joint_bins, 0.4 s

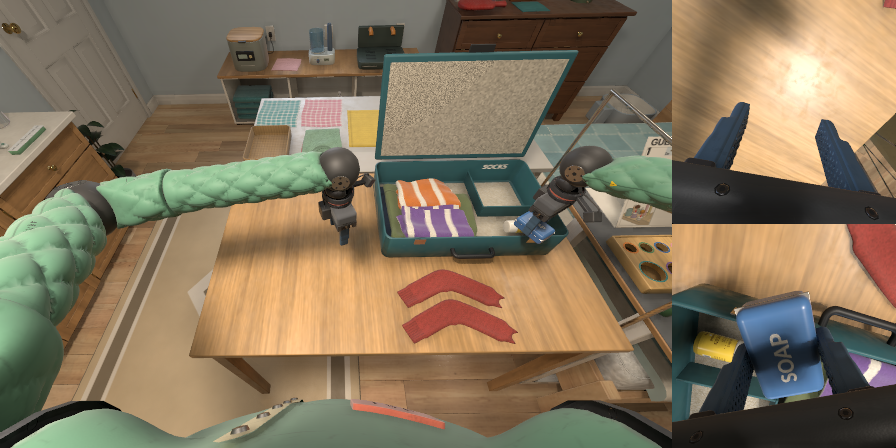R joints 75 79 -98 110 -102 71 3, 611 -562 981, -1 0 -100, -50 86 0, 55. L joints 61 31 -81 118 65 -95 15, 578 -25 1013, 0 0 -100, -94 -35 0, 60. Torso joints 866. Base. Head 0 52. Camera 125 -27 1620, 61 1 -79, 0 -100 -2

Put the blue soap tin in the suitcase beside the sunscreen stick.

127 111 134 109 131 132 175 115 128 128 128 128 128 128 128 139 128 128 128 128 128 128
